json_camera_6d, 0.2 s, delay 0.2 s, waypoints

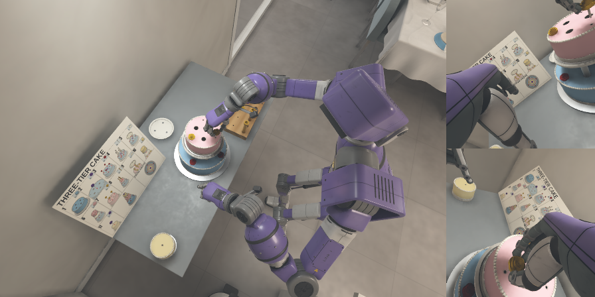R -27 -69 1018, -8 43 90, -91 33 -24, 21, tips 15 27 124, 24 63 126, 6 63 125, -10 42 56. L -43 173 945, -23 33 91, 81 59 -1, 70, tips 15 12 123, 15 -101 125, 6 -44 74, -10 -40 66. Base. Camera 1901, 8 -43 -90
{"right": {"position": [-0.027, -0.069, 1.018], "rotation": [0.396, 0.841, -0.369, -0.915, 0.325, -0.240], "gripper": 0.021, "thumb": [0.015, 0.027, 0.124], "index": [0.024, 0.063, 0.126], "middle": [0.006, 0.063, 0.125], "ring": [-0.010, 0.042, 0.056]}, "left": {"position": [-0.043, 0.173, 0.945], "rotation": [0.545, -0.733, 0.407, 0.806, 0.592, -0.013], "gripper": 0.070, "thumb": [0.015, 0.012, 0.123], "index": [0.015, -0.101, 0.125], "middle": [0.006, -0.044, 0.074], "ring": [-0.010, -0.040, 0.066]}, "base": [0.000, 0.000, 0.000]}

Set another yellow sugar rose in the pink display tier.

{"right": {"position": [-0.029, -0.063, 1.031], "rotation": [0.395, 0.840, -0.372, -0.915, 0.325, -0.239], "gripper": 0.007, "thumb": [0.016, 0.038, 0.121], "index": [0.023, 0.058, 0.124], "middle": [0.006, 0.057, 0.123], "ring": [-0.010, 0.042, 0.056]}, "left": {"position": [-0.043, 0.173, 0.946], "rotation": [0.548, -0.734, 0.401, 0.806, 0.592, -0.016], "gripper": 0.070, "thumb": [0.014, 0.012, 0.123], "index": [0.014, -0.105, 0.123], "middle": [0.006, -0.044, 0.074], "ring": [-0.010, -0.040, 0.065]}, "base": [0.000, 0.000, 0.000]}
